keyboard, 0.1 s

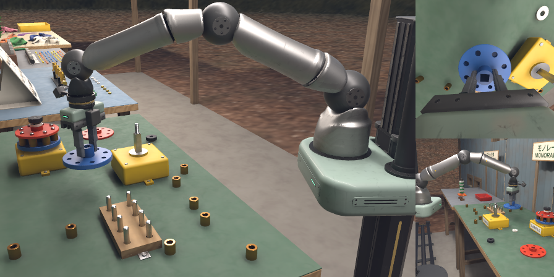R -320 397 976, 0 100 0, 48 0 88, 35. Base. Camera 527, 0 35 94, 100 0 0

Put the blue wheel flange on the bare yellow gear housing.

> d12 r14 w14 e3 x10
